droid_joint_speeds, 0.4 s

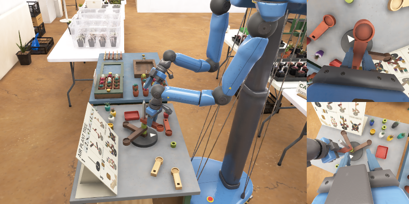R joints -13 -7 121 7 -76 -11, 496 -87 297, 57 26 -78, 42 -91 0, 51. L joints -21 10 83 4 -84 -27, 497 40 146, 12 -12 -99, 73 68 0, 29. Torso joints 834. Base. Camera 687 1136 989, -15 -83 -53, -99 16 2

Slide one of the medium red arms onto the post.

[0.00, 0.00, 0.00, 0.00, 0.00, 0.00, 0.45, 0.00, 0.01, -0.16, 0.00, 0.14, -0.01, 0.82, 0.000, 0.000, 0.000, 0.000]
